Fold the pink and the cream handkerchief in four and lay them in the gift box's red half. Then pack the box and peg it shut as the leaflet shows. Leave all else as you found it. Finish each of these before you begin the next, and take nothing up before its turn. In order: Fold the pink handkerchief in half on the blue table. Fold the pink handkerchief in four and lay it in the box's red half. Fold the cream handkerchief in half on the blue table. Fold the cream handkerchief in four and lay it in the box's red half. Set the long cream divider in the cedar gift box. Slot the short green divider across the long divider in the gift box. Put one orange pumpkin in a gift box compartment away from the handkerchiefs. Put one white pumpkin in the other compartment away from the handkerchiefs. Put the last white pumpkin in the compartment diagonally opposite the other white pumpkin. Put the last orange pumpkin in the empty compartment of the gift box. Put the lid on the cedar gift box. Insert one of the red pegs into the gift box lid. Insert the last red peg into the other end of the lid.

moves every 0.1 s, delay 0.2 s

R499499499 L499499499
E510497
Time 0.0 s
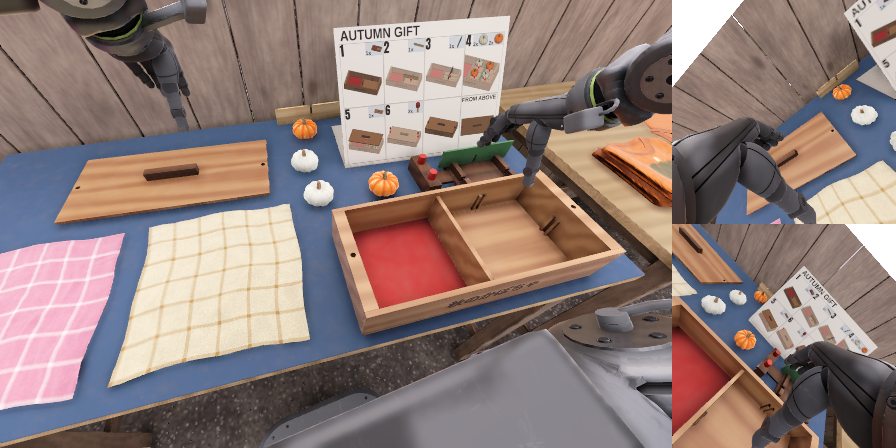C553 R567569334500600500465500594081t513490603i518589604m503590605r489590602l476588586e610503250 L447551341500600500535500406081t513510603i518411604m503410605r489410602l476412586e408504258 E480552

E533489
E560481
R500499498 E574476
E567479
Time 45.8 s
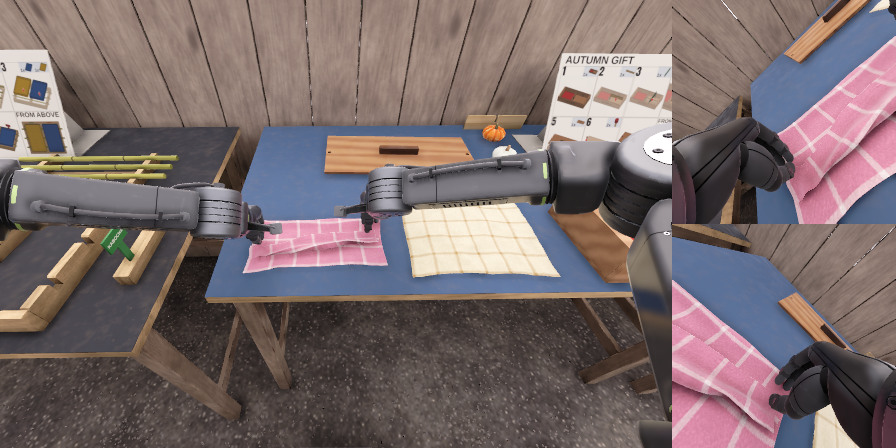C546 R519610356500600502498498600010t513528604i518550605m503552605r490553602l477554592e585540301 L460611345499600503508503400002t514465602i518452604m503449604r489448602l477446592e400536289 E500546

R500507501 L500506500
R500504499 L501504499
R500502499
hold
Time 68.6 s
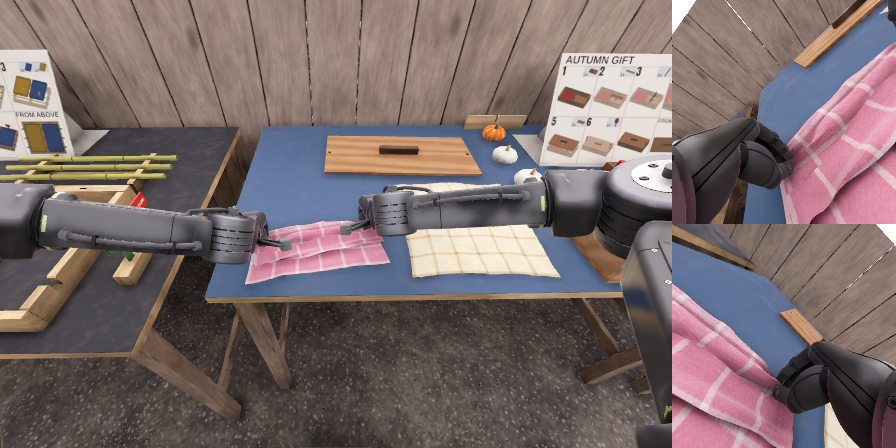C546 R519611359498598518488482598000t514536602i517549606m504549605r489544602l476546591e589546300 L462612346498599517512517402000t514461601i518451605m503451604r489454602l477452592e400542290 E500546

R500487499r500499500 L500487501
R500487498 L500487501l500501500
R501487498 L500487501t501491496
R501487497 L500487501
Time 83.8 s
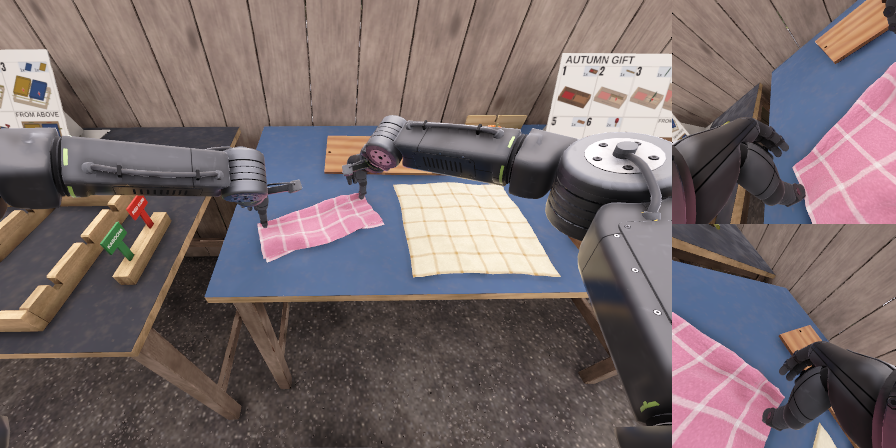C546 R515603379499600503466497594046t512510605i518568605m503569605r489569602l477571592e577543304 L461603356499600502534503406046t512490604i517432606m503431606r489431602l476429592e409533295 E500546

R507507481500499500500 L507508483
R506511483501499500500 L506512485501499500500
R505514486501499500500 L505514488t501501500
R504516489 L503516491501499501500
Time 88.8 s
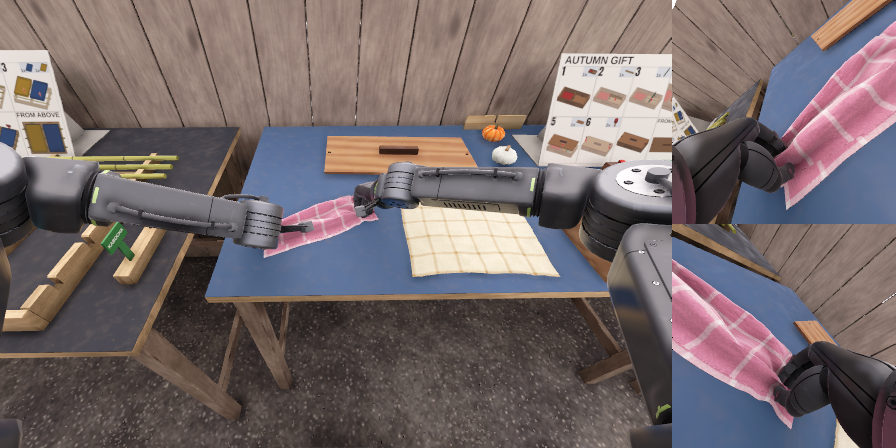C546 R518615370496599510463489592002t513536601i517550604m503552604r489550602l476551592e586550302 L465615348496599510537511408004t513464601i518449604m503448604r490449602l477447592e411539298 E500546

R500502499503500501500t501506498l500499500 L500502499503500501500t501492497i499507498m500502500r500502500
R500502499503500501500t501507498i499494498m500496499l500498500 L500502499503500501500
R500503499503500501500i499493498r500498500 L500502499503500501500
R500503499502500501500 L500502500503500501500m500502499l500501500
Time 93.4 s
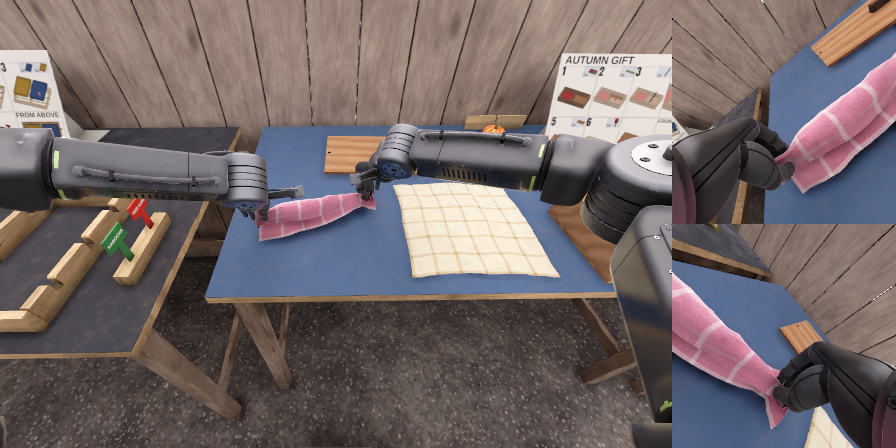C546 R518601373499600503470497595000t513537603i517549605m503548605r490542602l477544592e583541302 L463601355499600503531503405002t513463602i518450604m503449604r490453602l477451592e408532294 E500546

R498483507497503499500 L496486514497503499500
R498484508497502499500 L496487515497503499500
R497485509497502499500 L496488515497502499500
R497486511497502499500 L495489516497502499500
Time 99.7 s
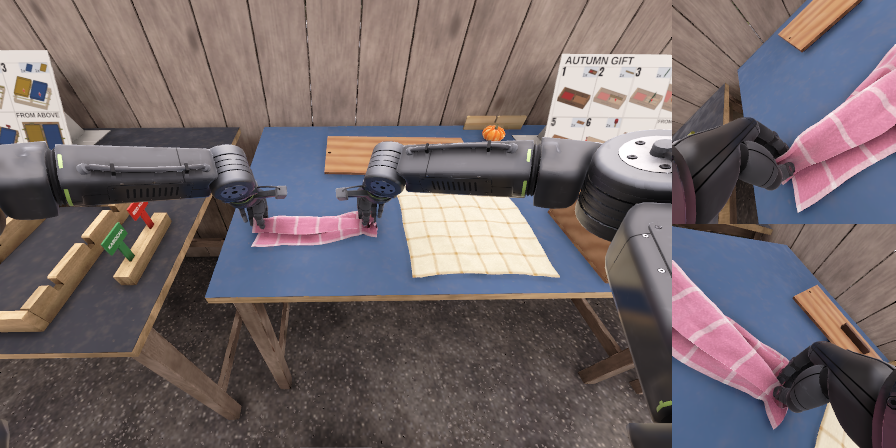C546 R519611360501600491489509599000t513537603i517549605m503548605r490542602l477544592e583542302 L460611357501600491511491401001t513463602i518450604m504449604r490453602l476452592e405539294 E500546

R500503499510500502500 L500505498510500501500
R500503499507500501500 L500503499507500501500i499508498
hold
Lr500501500
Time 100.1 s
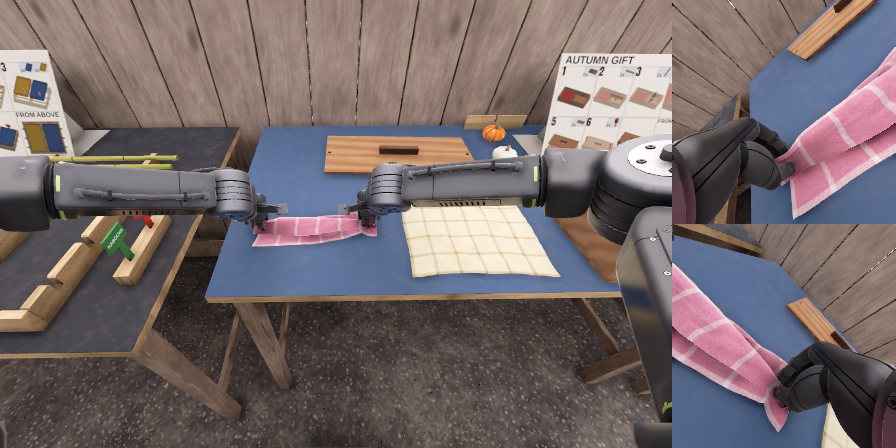C546 R518612360499600502489497599000t513537603i517549605m503548605r490542602l477544592e585543302 L460612357500600502511502401001t513463602i518450605m504449604r490453602l476452592e404539293 E500546

Li500509497m500504499
hold
hold
L500500499t501489495l500501500
hold
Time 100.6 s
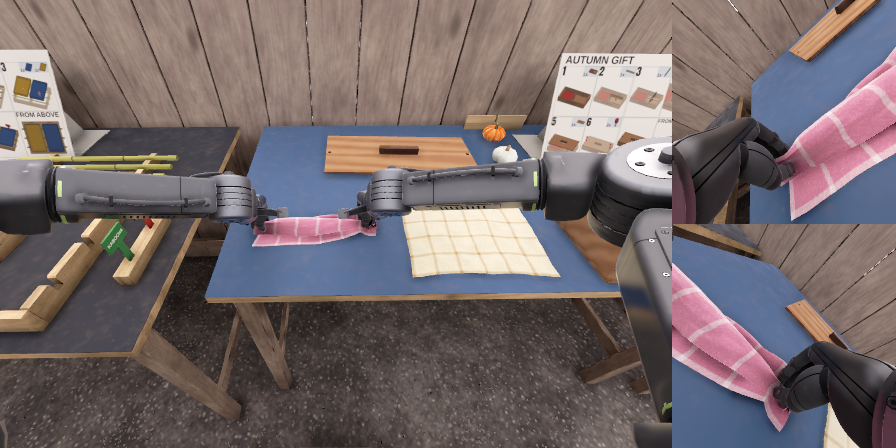C546 R518613360499600504488496599000t513537603i517549605m503548605r490542602l477544592e585543301 L460613357500600503511503401001t513464602i518451605m504450604r490454602l476453592e404540293 E500546

R501501499 L500501499
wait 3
R500500500
L500501499
hold
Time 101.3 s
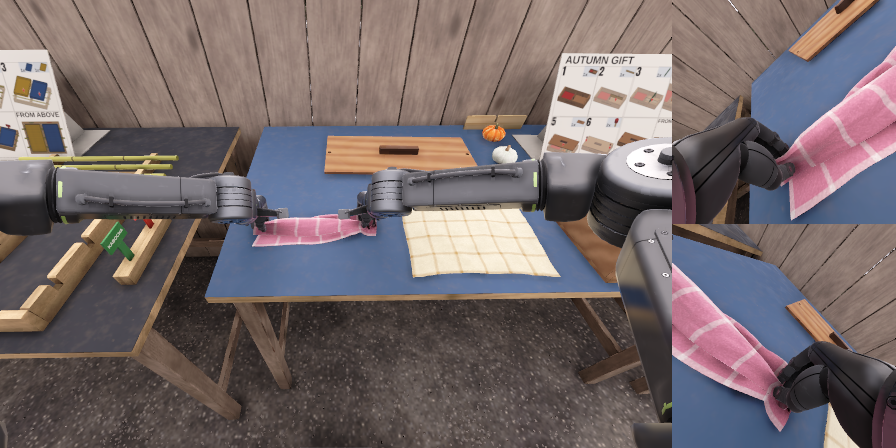C546 R518613360499600504488496599000t513537603i517549605m503548605r490542602l477544592e585543302 L460613357500600503511503401001t513464602i518451605m504450604r490454602l476453592e404540293 E500546

R500500499
hold
hold
R501500499501500500500 L501500499501500500500
R501500499503500500500 L501500499503500500500
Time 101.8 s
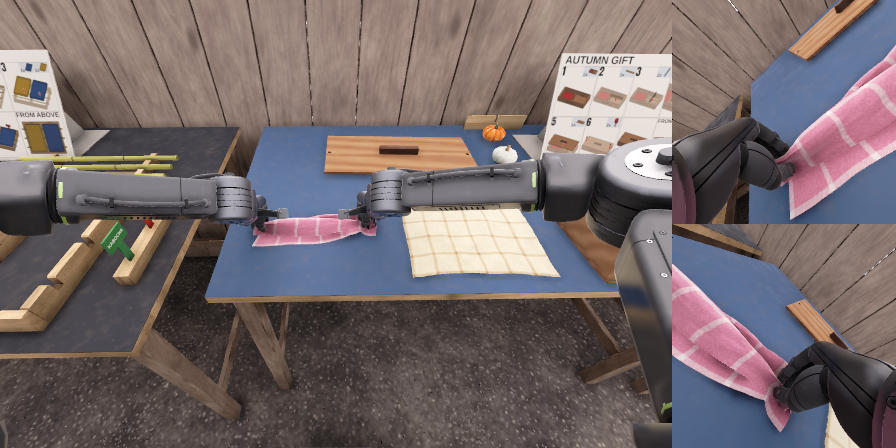C546 R518613360499600504488496599000t513537603i517549605m503548605r490542602l477544592e585543302 L460613357500600503511503401001t513464602i518451605m504450604r490454602l476453592e404540293 E500546

R501500498503501500500t501511496m500495498r500501500 L501500499503500501500t501491496i499508497m500503499l500499500
Rt501503499i500495498m500498499r500504500l500504500 L500500499t500498499i499504499m500501500r500497500l500497500
R500499499t500493501i501501499m500503499r500507500l500509500 Lt500509502i499497500m500497501r500492500l500493500
Rt500490502i501504500m500504500 L500500499500500500500t499512502i500495500m500495500l500492500
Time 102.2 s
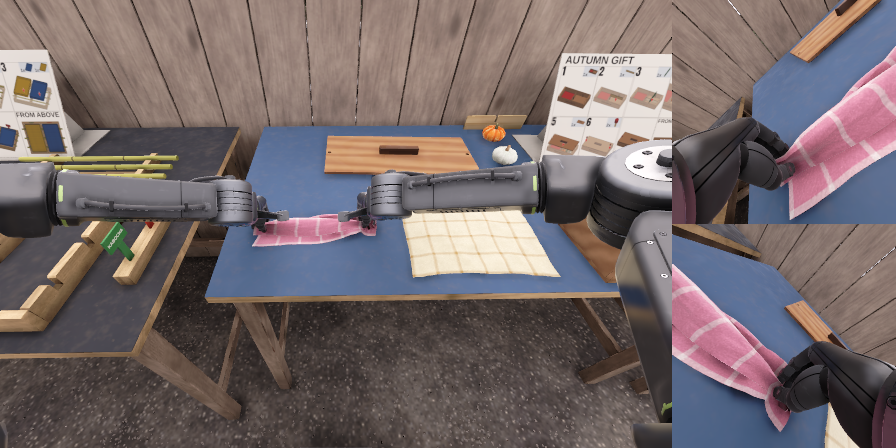C546 R518613360499600506489494599000t513536603i517549605m503548606r490544602l477546592e585544302 L460613357499600506511506401002t513465602i518451605m504450605r490453602l476451592e404541293 E500546

Rt500488502m500505500r500508500l499507500 Lt499513502i500493500m500495500r500493500l501492500
R500499499499500500500i500506501m500505501r500507500l500506500 Li500494500m500495500r500494500l501494500
Rt500494500i500504500m500504500r500507500l501505500 L500499499499500500500t500505500i500496500l500495500
Rt500496500i500504500m500504500r500505500l501505500 Lt500504500i500496500m500496500r500495500l500496500
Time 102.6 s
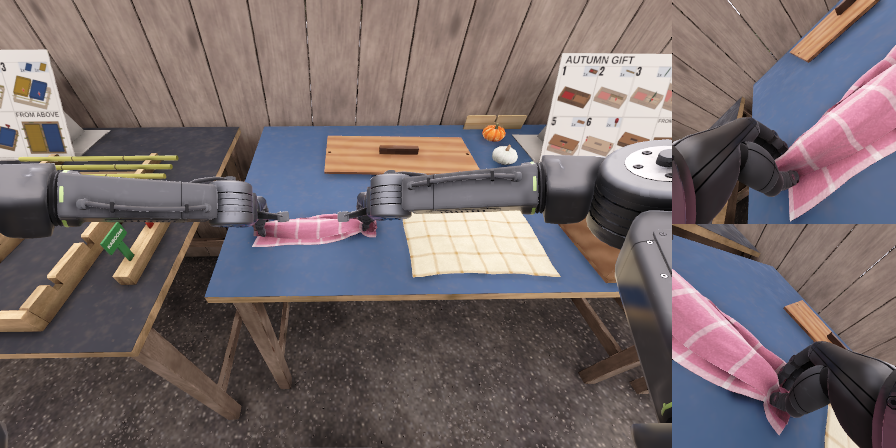C546 R518613360499600506489494599015t513526605i518553605m503553605r490552602l476554592e585544301 L460613357499600506511506401020t512477604i518445605m504445605r490445602l477443592e404541293 E500546

Rt500497500i500503500r500504500 Lt501504500i500496500m500496500r500495500l500495500
Rt500496500i500504500m500504500r500504500l500504500 Lt500504500i500496500m500496500l500496500
R500499499499500500500t500496500i500504500m500504500r500504500l500504500 Lt500505500i500496500m500495500r500496500l500496500
Rt500495500i500504500m500504500r500504500l500504500 L501499499499500500500t500504500i500496500r500497500l500496500
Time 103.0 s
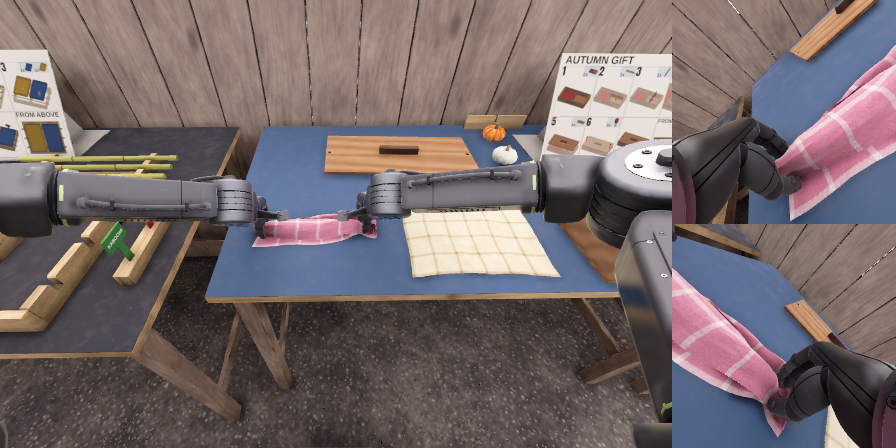C546 R518613360499600505489495599023t513521605i518557605m503558605r490558602l477559592e585544302 L460613357499600505511505401029t513481604i518440605m504440605r489439602l477437592e404540293 E500546

Ri500503500m500503500r500503500l500503500 Lt500505500i500495500m500495500r500496500l500496500
Rt500496500i500504500m500504500r500504500l500504500 Lr500496500l500496500
Rt500496500i500504500m500504500r500504500l500504500 Lt500505500i500496500m500496500r500495500l500496500
Rt500496500i500504500m500504500r500504500l500505500 L500499499i500497500m500497500l500496500
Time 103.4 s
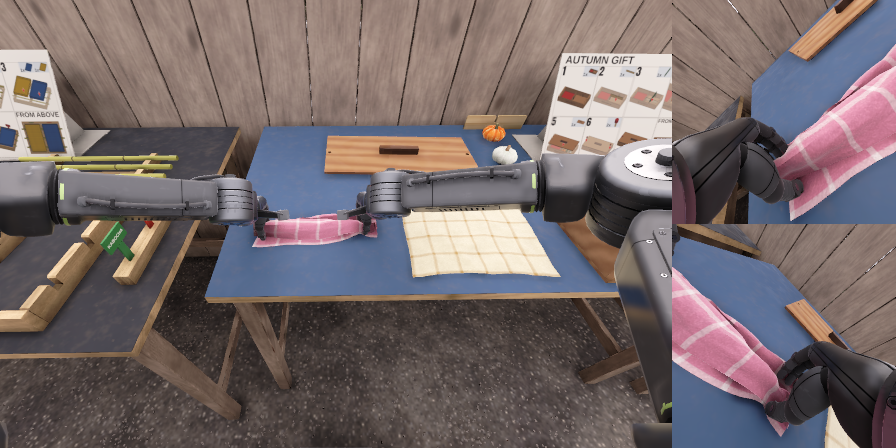C546 R518613360499600504489496599034t513516605i518563605m503563605r490563602l477565592e585544302 L460613357499600504511504401040t512487604i518434605m504434605r489434602l477432592e404540293 E500546

Rt500496500i500503500m500503500r500503500 Lt500505500i500496500m500496500r500496500l500496500
R501500499499500500500t500496500i500504500m500504500r500504500l500504500 Li500496500m500496500r500497500l500497500
Rt500496500i500504500m500504500r500504500l500503500 Lt500504500i500495500m500496500r500496500l500496500
Rt500496500i500505500m500504500r500504500l500504500 Lt500504500m500496500r500496500l501499500
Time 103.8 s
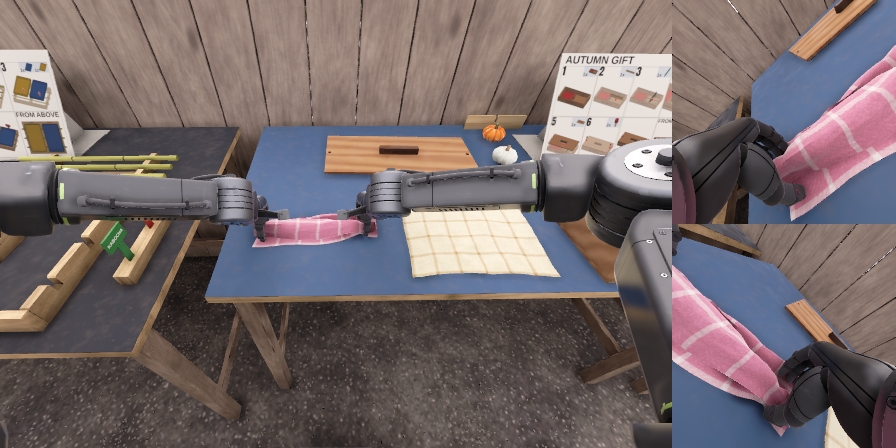C546 R518613360499600504489496599043t513511605i518567605m503567605r490568602l477570592e585544302 L460613357499600504511504401050t512492604i518430605m504430605r489429602l477427592e404540293 E500546

R500499499t500496500m500503500r500503500 L500499499499500500500t500504500i500496500m500496500r500496500l500497499
Rt500496500i500504500m500504500r500504500l501501500 Lt500504500i500497500m500496500r500496500l500497499
Rl500502500
Rt500498500
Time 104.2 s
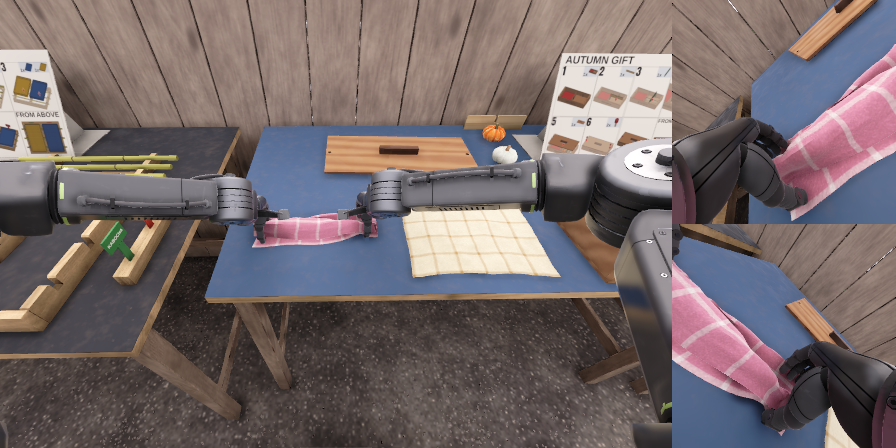C546 R518613360499600503489497599052t512507605i518572605m503572605r490572602l477573592e585544302 L460613357499600503511503401059t512496604i518425605m503425605r489425602l477423591e404540293 E500546

Rt500496500i500503500m500503500r500503500l500504499 L500500499t501503500i500497500m500497500r500497500l500498499
R500500499t500497500
R500501499 L500501499
L500501499t500501500l501500500
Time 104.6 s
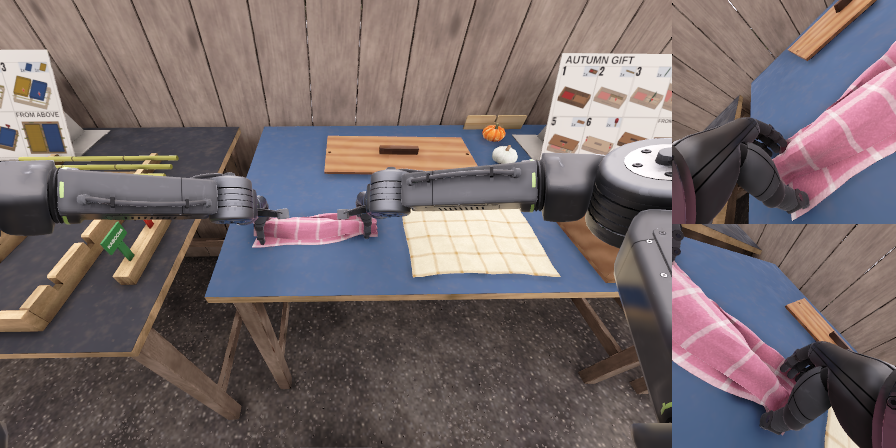C546 R518613360499600503489497599059t512504605i518575605m503575605r489575602l477577591e584544302 L460613357499600503511503401064t513499604i518423605m503422605r489422602l476421590e404540293 E500546

L501501499l501501501
hold
Ll500499500
hold
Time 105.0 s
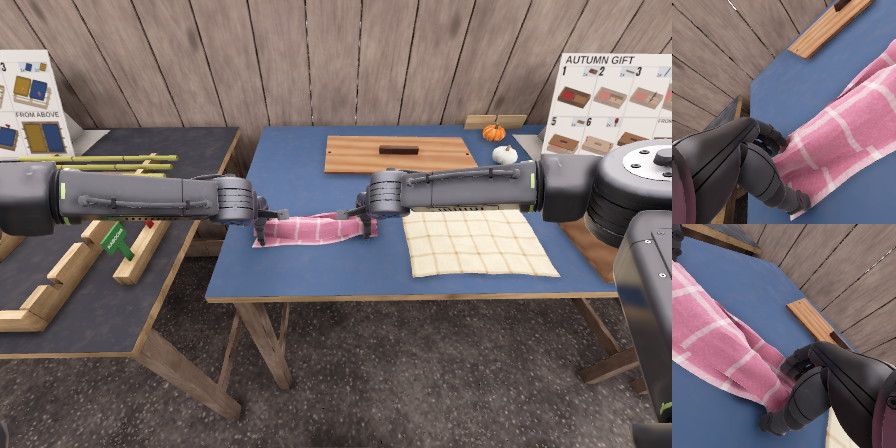C546 R518614360499600503489497599059t512503605i518575605m503575605r489576602l477577591e584544302 L460614357499600503511503401065t513499604i518422605m503422605r489421602l477421590e404541293 E500546

hold
R500498499500499500500 L500498499t500499500m500501500r500501500l500501500
R500496499500498500500t500499500r500499500l500499500 L500496499501501500500i500502500r500502500l500502501
R499493499501497500500t500504500i499498500m500499500r500494500l500494501 L500494499501503500500t500498500i500501500m500502500
R498491499501496500500t500501500i500499500r500499500l500499500 L501492499501504500500t500498500i500502500r500502500
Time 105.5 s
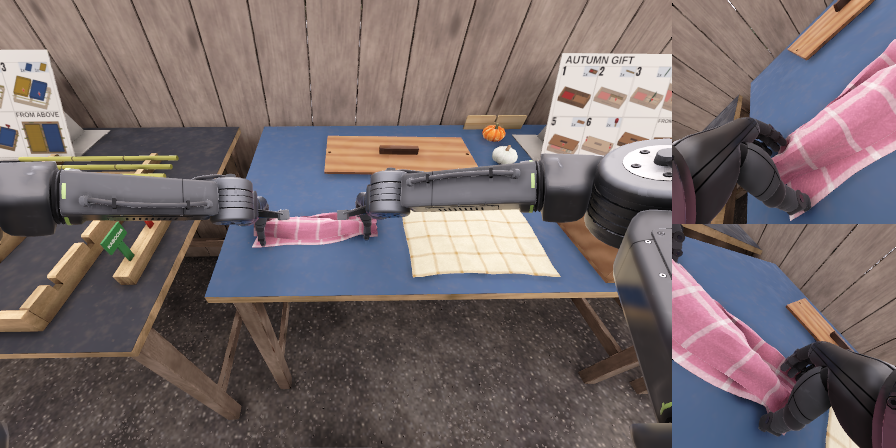C546 R518613360499600503488497599059t512503605i518575605m503575605r489576602l477577591e585544302 L460613357499600503511503401064t513499604i518423605m503422605r489422602l477422590e404540293 E500546

R495491498501495500500t500503500i500498500r500496500l500497500 L503490499501505499500
R492492498500495500500t500499500i500500499r500502500l500501500 L505490500501505499500i500502500r500502500l500502501
R490494498500495500500i499500500r500502500l500502500 L507491500500505500500t500499500m500502500r500501500l500501500
R488497498501495500500t500499500i500499500r500501500l500502500 L509494500500505500500t500498500r500501500l500501500
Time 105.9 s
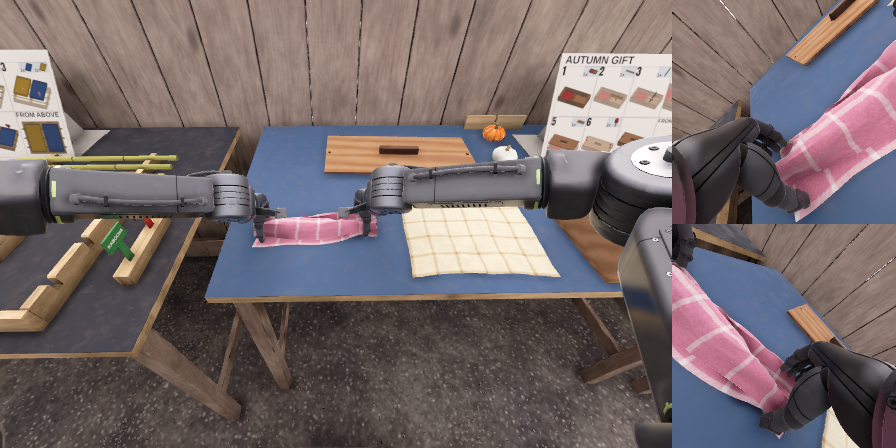C546 R517610360499600504483496598056t512505605i518574605m503574605r489572602l477573592e585542301 L461611357500600505506505400061t513497604i518425605m503424605r489424602l477423591e403539292 E500546

R488499497501494500500i500500501r500501500l500499500 L510496500501505500500t500495500i500503500r500501500
R488501497501494500500t500499500l500500501 L511498500501505500500t500499500i500501500l500499500
R490502497500495500500t500501500 L511500500501505500500t500499500m500501500r500501500
R491504498500496500500l500500501 L510501500501504500500
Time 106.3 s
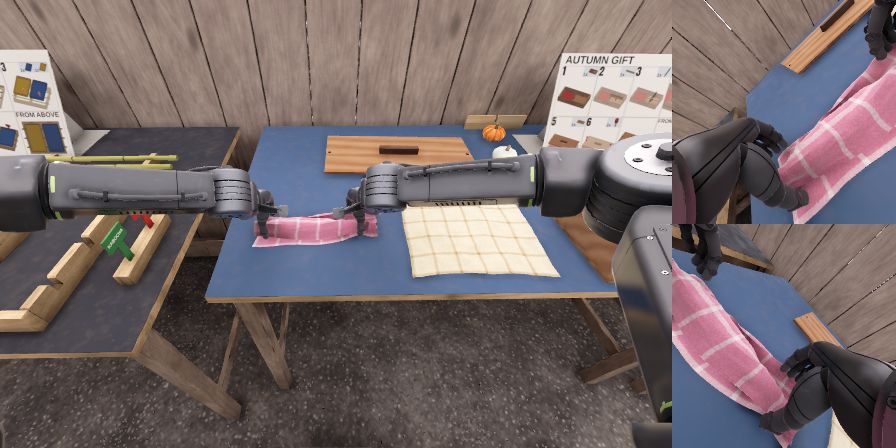C546 R512610359499600505476495597057t512505605i518574606m503574605r489574602l477574592e583542302 L464609357500600505499505400056t513494604i518427605m503425605r489425602l478426592e404539293 E500546

R494505498t500501500 L507502500
R497504498l500501500 L504503499
R499502498l500501500 L502502499
hold
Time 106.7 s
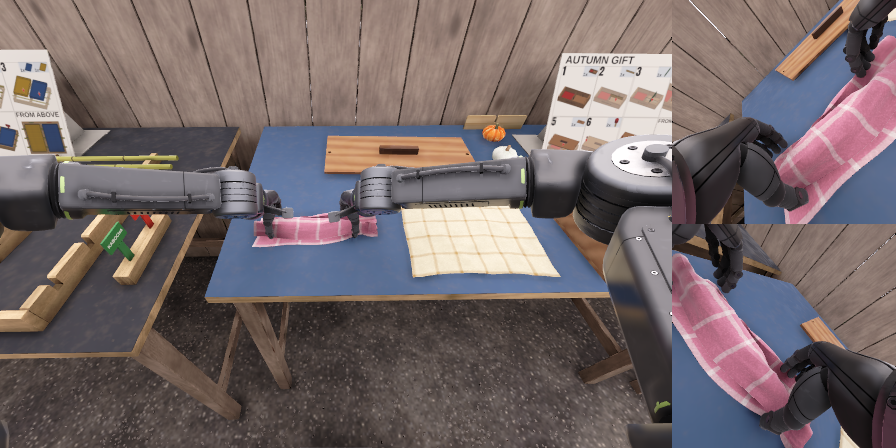C546 R510612359499600505473495596056t512505605i518574606m503574605r489574602l477573592e581544303 L466610357500600506496506400056t513495604i518426605m503426605r489426602l477424591e405539294 E500546

R500500499
Rt500501500m500497500r500498500l500498500 Lt500498500i500502500m500503500r500503500l500502500
Rt500502500i500498500 Lt500495500i500504500m500501500
Rr500498500 Lt500498500i500502500m500502500r500502500
hold
